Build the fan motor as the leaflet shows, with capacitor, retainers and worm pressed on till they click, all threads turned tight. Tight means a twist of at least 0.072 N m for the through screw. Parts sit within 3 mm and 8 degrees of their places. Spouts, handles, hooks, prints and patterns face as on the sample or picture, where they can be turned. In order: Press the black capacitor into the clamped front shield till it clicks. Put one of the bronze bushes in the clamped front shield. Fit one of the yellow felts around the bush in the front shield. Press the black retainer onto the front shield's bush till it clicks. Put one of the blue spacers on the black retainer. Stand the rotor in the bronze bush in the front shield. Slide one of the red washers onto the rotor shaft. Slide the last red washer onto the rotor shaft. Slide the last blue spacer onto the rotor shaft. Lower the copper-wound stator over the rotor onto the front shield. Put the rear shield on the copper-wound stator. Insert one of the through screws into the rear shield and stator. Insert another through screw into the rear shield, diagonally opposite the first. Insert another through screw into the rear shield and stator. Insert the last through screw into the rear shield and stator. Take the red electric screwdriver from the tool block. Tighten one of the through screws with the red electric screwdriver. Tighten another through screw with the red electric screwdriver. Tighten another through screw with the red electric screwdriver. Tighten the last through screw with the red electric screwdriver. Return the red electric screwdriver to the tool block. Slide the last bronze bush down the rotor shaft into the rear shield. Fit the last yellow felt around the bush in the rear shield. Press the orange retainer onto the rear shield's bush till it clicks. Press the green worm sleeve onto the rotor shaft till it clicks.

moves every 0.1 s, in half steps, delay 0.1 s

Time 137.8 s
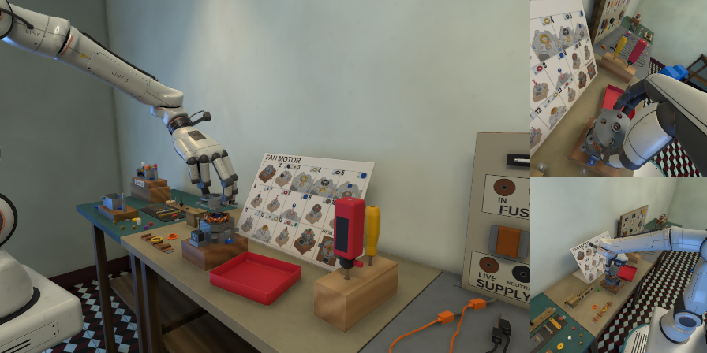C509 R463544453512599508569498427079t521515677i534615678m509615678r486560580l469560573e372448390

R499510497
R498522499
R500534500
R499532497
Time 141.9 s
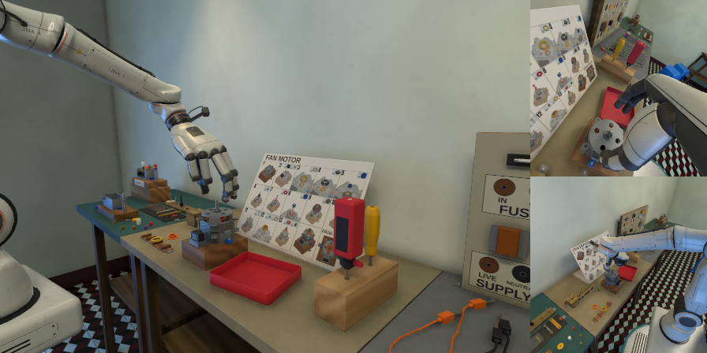C509 R463541453513599510568498427092t522509677i534623678m509623678r486558594l470555585e370448388

hold
hold
hold
R500500500
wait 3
Ri500502500m500499499
Rt500494501i497508501m499483494
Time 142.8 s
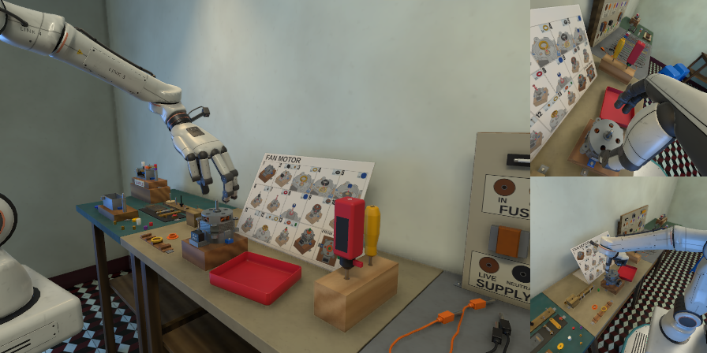C509 R463541453513599510568498427092t522509677i534623678m509623678r486558594l470555585e370448388

Rt500485501i493517501m498457474
Rt500479499i492520499m499447449
Rt500482498i491516497m501460444
Rm502482460
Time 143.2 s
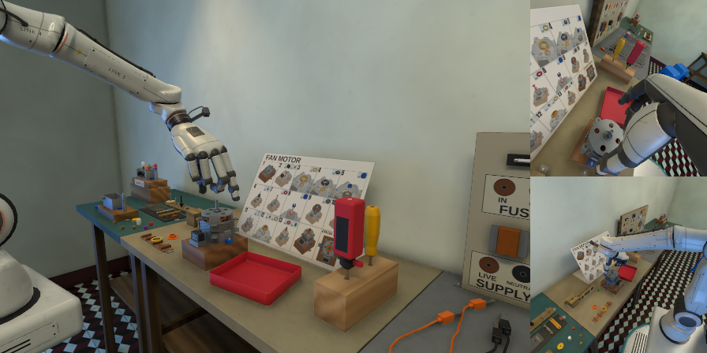C509 R463541453513599510568498427095t522491677i526643678m507572638r486558594l470555585e370448388

R501500498t500496499
Rm500498491
Rm500500494
Rt500501500i499498500
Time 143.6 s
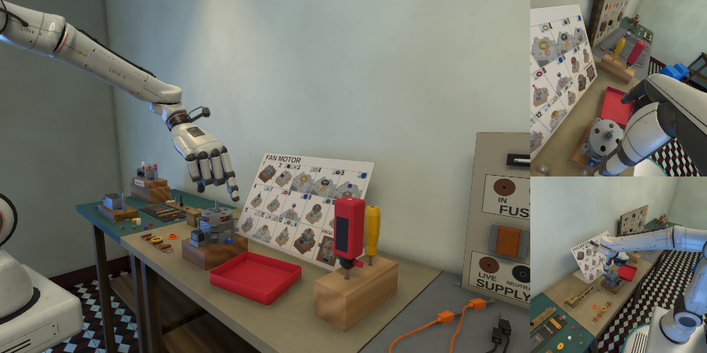C509 R463541453513599510568498427098t521484675i522646677m509561609r486558594l470555585e370448388

R497502505497496501500t500506501i499493501
R494504513496492502500t500511501i500488500
R494508522496488502500t500515501i500493499
R492512528495484504500t500513500i500495498
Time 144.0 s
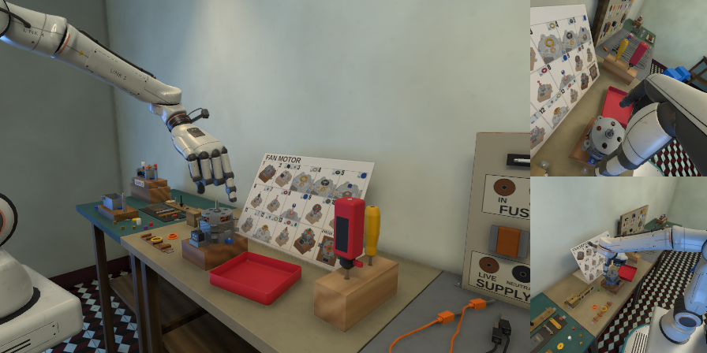C509 R462542455511599508571498430083t522493676i521634680m509562606r486558594l470555585e371448389

R491514534493482503500t500512500i500494499
R490512536493480503500t500512500i500489500
R490514536492480505500t500512500i500487500
R489514538494480506500t500511500i500487500
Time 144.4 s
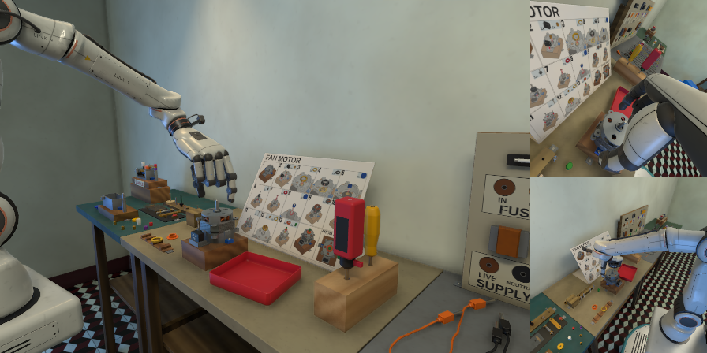C509 R460545463508600504581496441062t522509677i521624678m509562606r486558594l470555585e373448393

R489514538493480503500t500509499i500488493
R488514535494480501500t500509493i501488485
R489514538493480503500t500510486i502488480
R490514536493480503500t500507487i502490486
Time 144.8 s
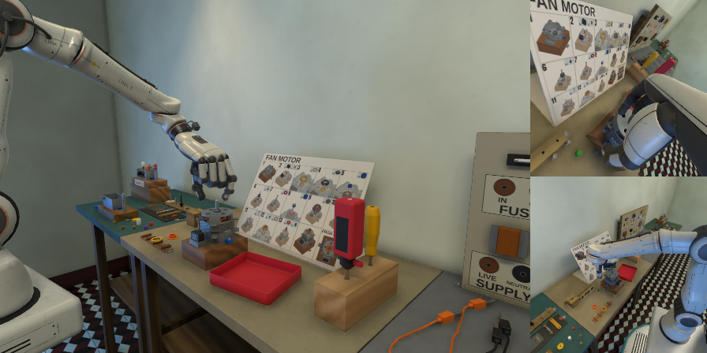C509 R458549471505600499589495454039t522523673i522606667m509562606r486558594l470555585e375449398

R490514536494480501500i502490493
R488514535494482501500t501506490i501490498
R488516535493482500500t502511492i501488500
R488520535493480500500t502511494i501490500
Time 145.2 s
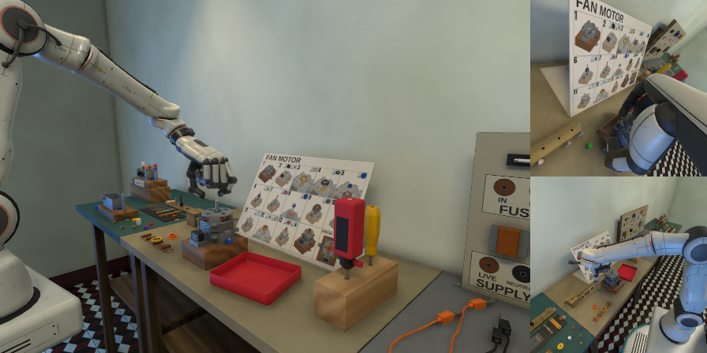C509 R455552479504600493595494468024t523531658i524593656m509562606r486558594l470555585e376451403

R489522533493480500500t502508498i501495500
R488524530493480500500t501505500i501497500
R490526527494480501500t500507500i500498500
R492530525493480500500t500498500
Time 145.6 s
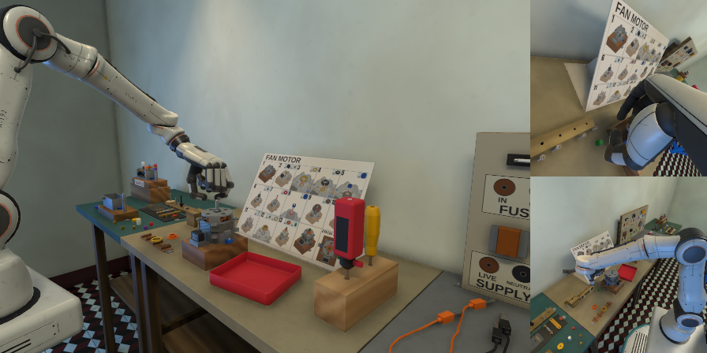C509 R453558486505599487598493483010t525542655i526585657m509562606r486558594l470555585e378453409

R492532521494480499500t500504498i501492497m500500497r500500498l500500498
R491534518494480499500t500502500i500499500m500501500r500499500l500501500
R494532513496482500500t500506500m500500501l500500501
R498530508496484500500t500505501m500500502r500500501l500500501
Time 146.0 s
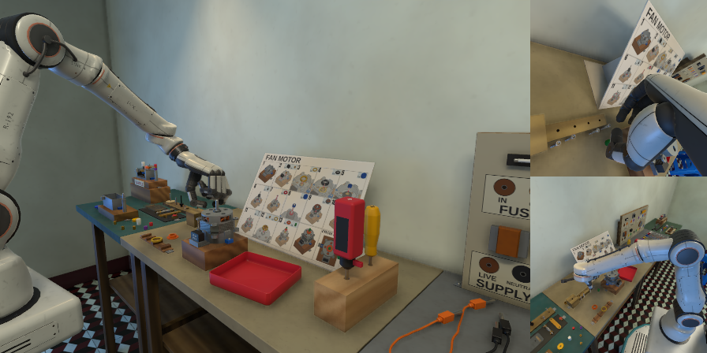C509 R452565491507598482600492499005t524545654i526582656m509562604r486557593l470556584e378455413

R498526503497486498500t501506498i501495497m500500498r500501498l500500499
R497524501497488498500t500501500i500501500m500500499r500500499l501500500
R498522499498492499500m500500501r500500501
R498520499500496500500t499499501m500500502
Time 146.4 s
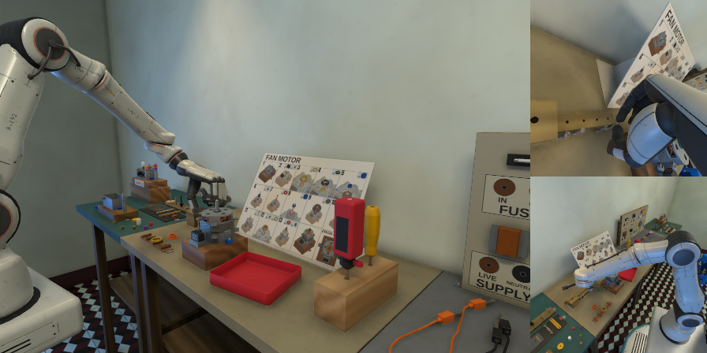C509 R451571492510597479599492509000t525550654i526582656m509562604r486557593l470556584e379456416

R499512497r500500501
R499504497500500500500
hold
hold
hold
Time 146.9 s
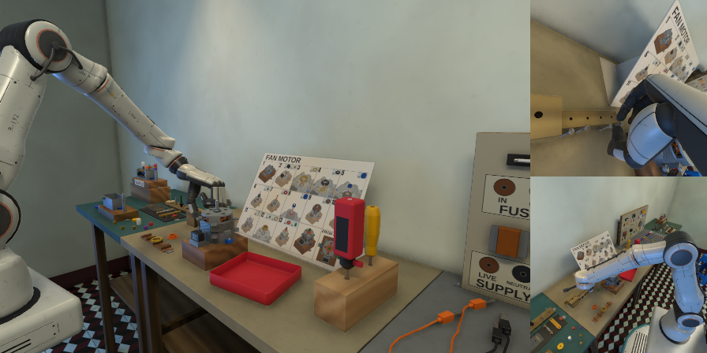C509 R451574492510597479599492510002t524549654i526584657m509562606r486557594l470555585e380456417

hold
hold
hold
R501496498
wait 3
R503510499
R503520502
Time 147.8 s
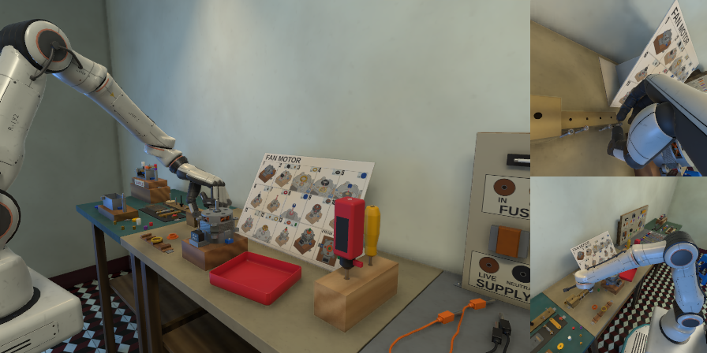C509 R451573492510597479599492510002t524549654i526584657m509562606r486557594l470555585e380456417

R503524502
R500518500
R499508497
R499502497
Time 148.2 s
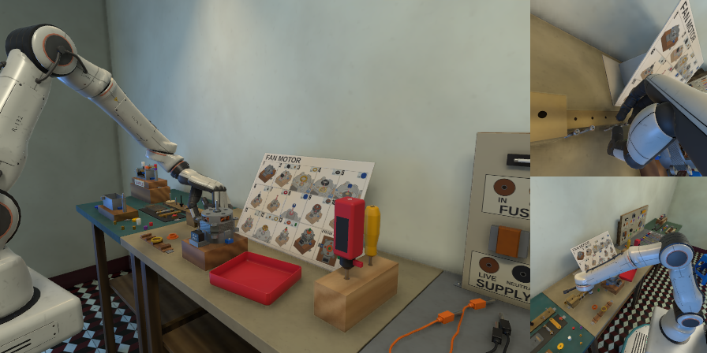C509 R452578493510597479599492510002t524549654i526584657m509562606r486557594l470555585e381458420

hold
hold
Rt500503500i500497500
Rt500505500i500495500
Ri500495500
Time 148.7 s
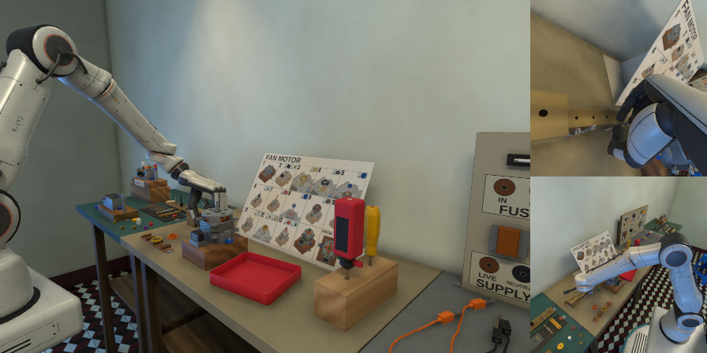C509 R452579493510597479599492510000t524551654i526583657m509562606r486557594l470555585e381458420

Rt500504500i500495500
Rt500503500i500495500
Rt500503500i500495500
Rt501500499i501498498m500500499
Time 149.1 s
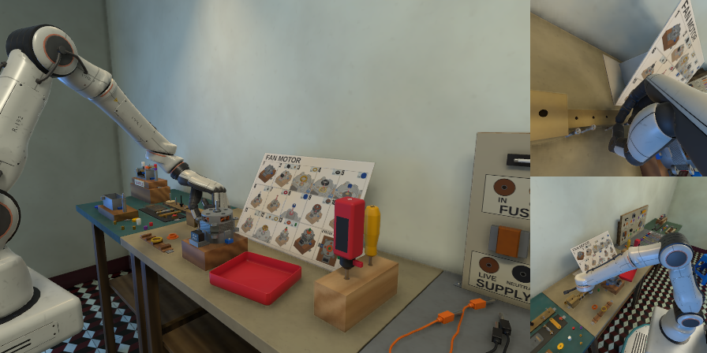C509 R452578493510597479599492510000t524555655i526578658m509562605r486557594l470555585e381458420

Rt501502498i501497497m500500496r500501496l500500497
Rm500499495r500500496l500500496
Rt500504498i500497499m500500495r500500496
Rm500500495r500500496l501501496
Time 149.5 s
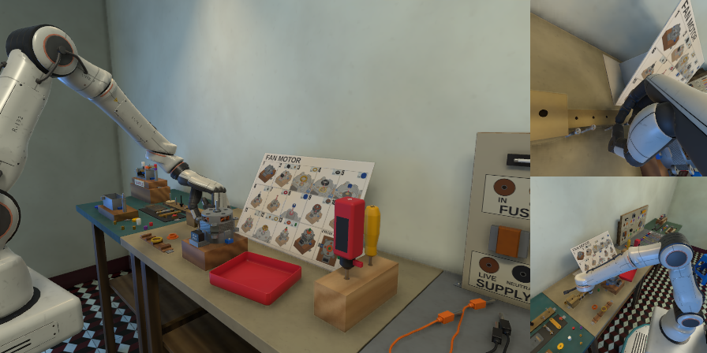C509 R452579493510597479599492510000t524554655i527577656m509561601r486557590l470556582e381458420

hold
Rm500500496r500501496l501501497
R501496498m500501497l500501498
R501488498r499501498
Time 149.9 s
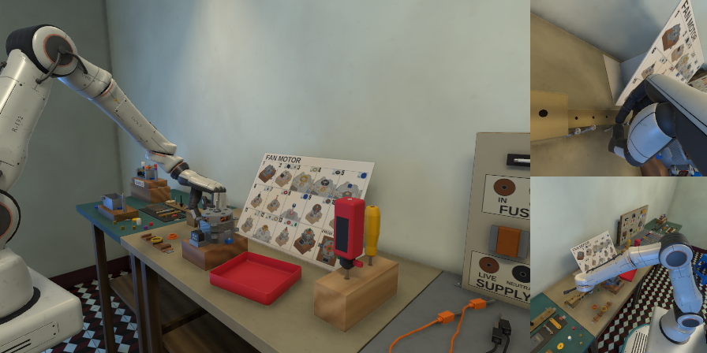C509 R452578493510597479599492510000t524554655i526577657m509562596r486558586l470557578e381458420

R499476497t501503499r499501499
R499470497i501498499m500500501
R499468497500498500500r500501500
R499470494500492500500r500500501l500500501
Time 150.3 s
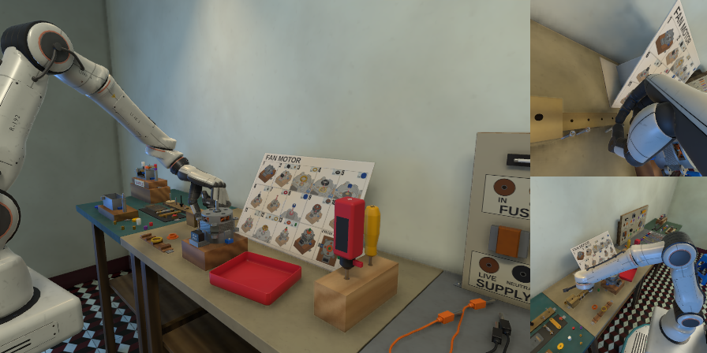C509 R452574493510597479599492510000t524554655i526577657m509563595r486558585l470557577e380457418

R499468490500484500500m500500501
R498468480500476500500
R496468472500468500500m500500501
R495470466502464501500r500500501l501499501
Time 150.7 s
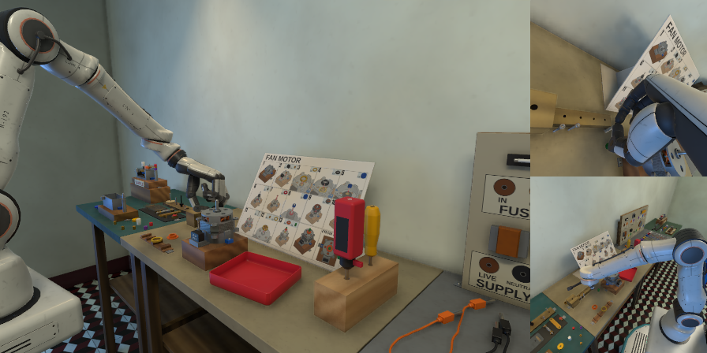C509 R452567490513597481596492525000t525554655i527577657m509563596r486558586l469557578e378453410

R495472466502464501500
R495474462500464500500
R495474462500464500500
R497474463502464501500
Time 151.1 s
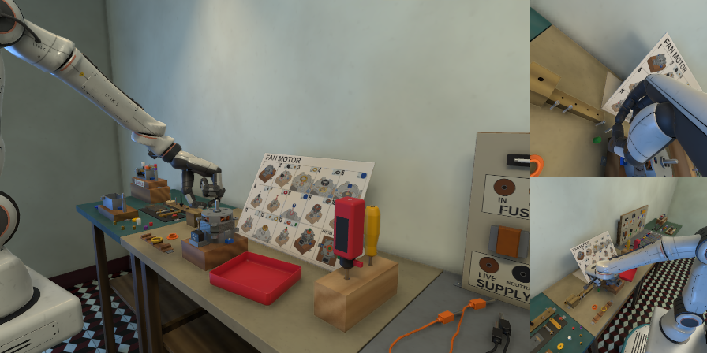C509 R451562483518597485586492551000t525554655i527577657m509563597r486558587l470557579e372449395

R497474463502464501500
R495478466502468501500
R495480469499470502500
R498482473499474502500
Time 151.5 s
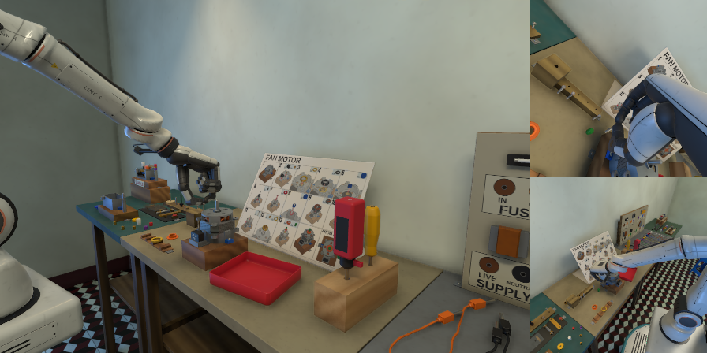C509 R450557476521597491569492572000t525554655i527577657m509563597r486558587l470557579e365447381

R499484476502478501500
R498486480502480501500
R498488480499482502500
R500488481499482502500
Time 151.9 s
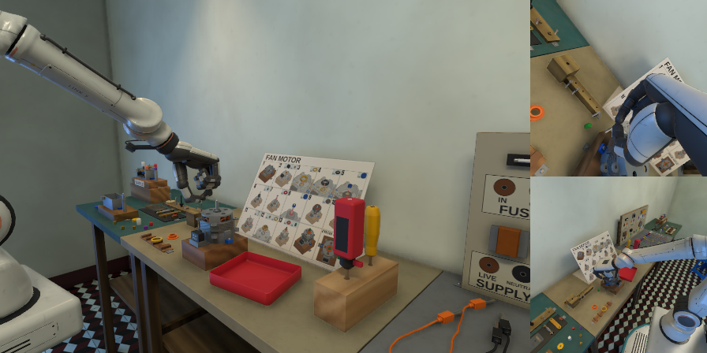C509 R449554471522597495555492583000t525554655i527577657m509563597r486558587l470557579e360447375

R498488480500482500500
R497488482500482500500
R498486480499480502500
R499488478499478502500
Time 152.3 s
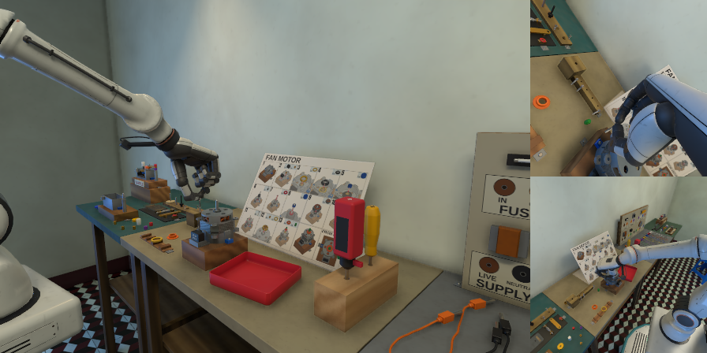C509 R449551467522597498543492590000t525554655i527577657m509563597r486558587l470557579e356448373

R499486476499474502500
R496484472500472500500
R497484470500472500500
R499490471499474502500
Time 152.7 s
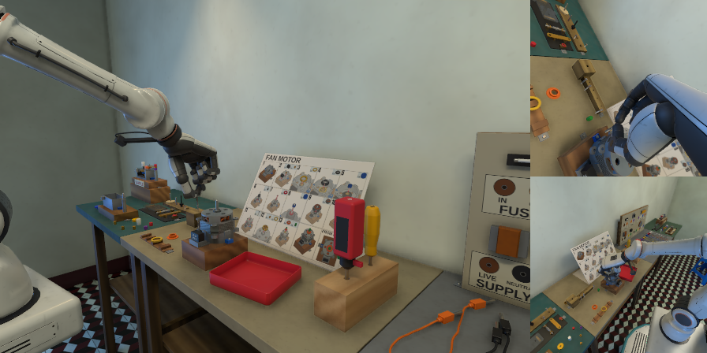C509 R448548462523597503524492597000t525554655i527577657m509563597r486558587l470557579e353448372

R499502478499480502500
R500514488499486502500
R501516494
hold
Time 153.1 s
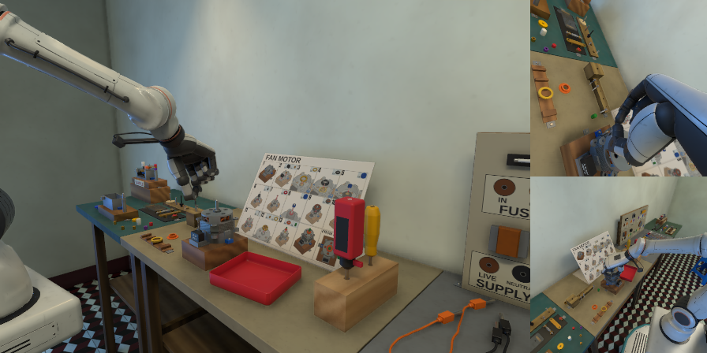C509 R448549459522597506511491599000t525554655i527577657m509563597r486558587l470557579e353448374

R498502499
hold
hold
hold
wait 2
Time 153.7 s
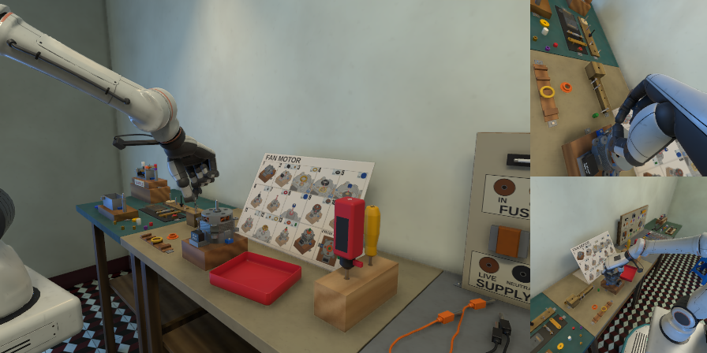C509 R448549459521598506511492599000t525554655i527577657m509563597r486558587l470557579e353448374

R500500500
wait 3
R504500493505500503500
R510502487511500505500
R513504482513500506500
R510502483512500507500
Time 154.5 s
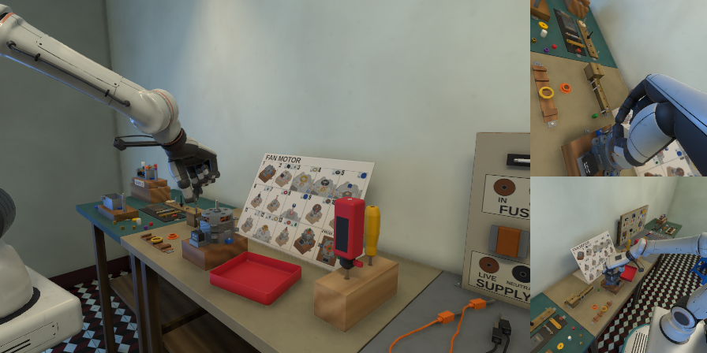C509 R449549458520598510511488599000t525554655i527577657m509563597r486558587l470557579e354448375

R510502483512500507500
R511504486511500505500
R508504491508500502500
R502506497
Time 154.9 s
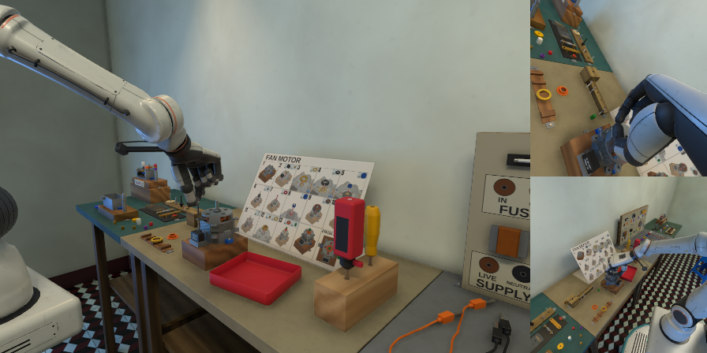C509 R451550455515597519512479597000t525554655i527577657m509563597r486558587l470557579e356448377

R500506500
R500506500
R500504500
R498504499
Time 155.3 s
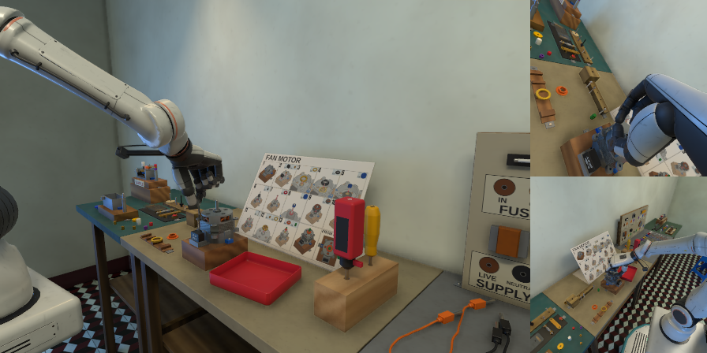C509 R451551455515597521512478597000t525554655i527577657m509563597r486558587l470557579e357447378

hold
R500500500
hold
hold
R498510499
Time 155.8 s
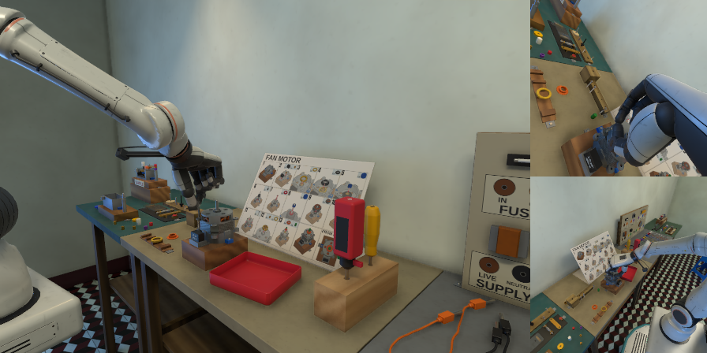C509 R451552455515597520512478597000t525554655i527577657m509563597r486558587l470557579e358447378

R498522499499500497500
R498528499
R498526499499500497500
R500518500
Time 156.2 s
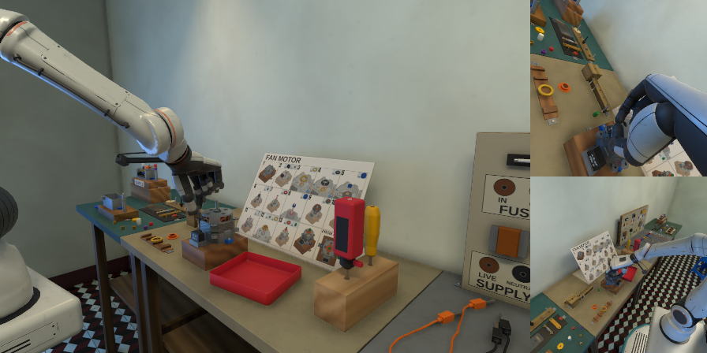C509 R451556455516597520511478597000t525554655i527577657m509563597r486558587l470557579e359447378

R500510500
R500506500
R500504500
R498502499
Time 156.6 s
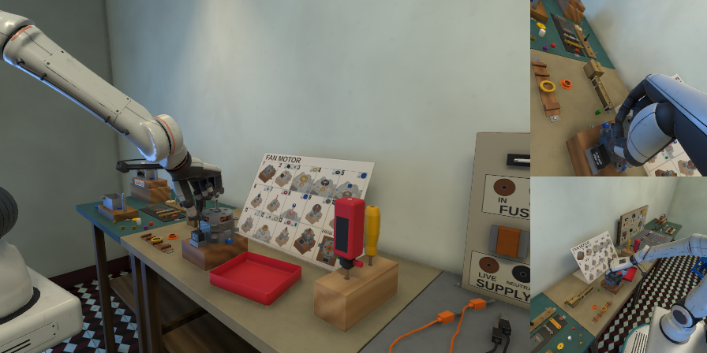C509 R451559455517597520511478597000t525554655i527577657m509563597r486558587l470557579e361447379

hold
hold
R500502500
hold
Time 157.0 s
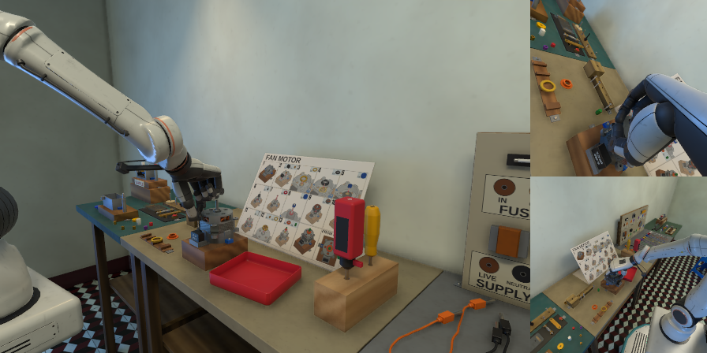C509 R451559455517597520511478597000t524555655i527578657m509563597r486558587l470557579e361447379

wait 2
Rt500501499i500499499
Rt500499500i500499500
Ri500501500
Rt500498500i500502500
Rt500497500i500503500
Rt500496500i499506500m500500504r500500503l500500502
Rm500499506l501499503
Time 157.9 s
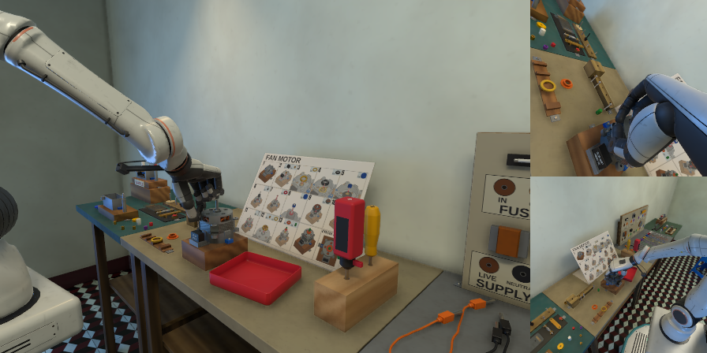C509 R451560455517597520511478597000t524553655i527580657m509563597r486558587l470557579e361447379

Rm499499506r500499504l501499504
Rm499500503r500500503l500500502
Rm500500503r500500503l500500503
Rm500500502
